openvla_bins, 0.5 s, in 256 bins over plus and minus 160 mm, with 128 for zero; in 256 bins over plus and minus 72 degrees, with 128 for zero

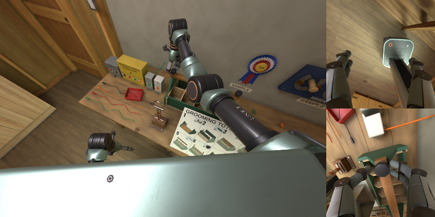R 64 -241 700, 0 50 87, 62 -68 39, 41, tips 0 -29 145, 12 29 147, -12 29 147. L -266 256 675, 0 50 87, 100 -5 3, 126, tips 0 75 145, 12 -74 147, -12 -74 147. Base. Camera 742, 0 -50 -87

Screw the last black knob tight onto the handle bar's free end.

130 128 128 128 76 38 83 128 128 128 128 128 128 128 128 128 128 128 128 128 128 128 255 128 128 128 128 128 128 128 128 128 128 128 128
